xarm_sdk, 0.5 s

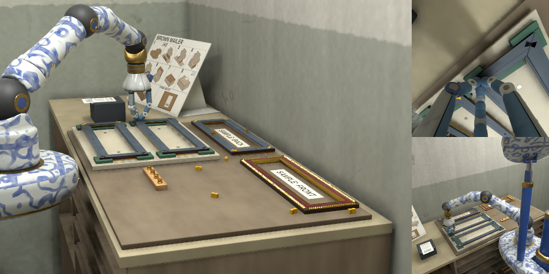R 479 431 57, 1 1 -100, 33 -94 0, 0, tips 0 -7 147, 6 4 147, -5 3 145. Base. Camera 27 -1766 554, 29 92 -25, 95 -30 0
arm.set_servo_cartesian([479.2, 431.2, 56.9, -179.7, -0.7, 19.2])
arm.set_gripper_position(0)
arm.move_thumb(0.0, -6.9, 147.0)
arm.move_index(6.2, 4.4, 147.0)
arm.move_middle(-4.9, 3.1, 145.4)
base.move(0.0, 0.0, 0.0)

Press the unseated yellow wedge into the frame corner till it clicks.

arm.set_servo_cartesian([484.7, 422.9, 67.7, -179.8, -0.3, 17.9])
arm.set_gripper_position(156)
arm.move_thumb(0.0, -21.4, 146.7)
arm.move_index(18.4, 10.6, 146.6)
arm.move_middle(-18.7, 11.1, 146.4)
base.move(0.1, 0.1, 0.0)
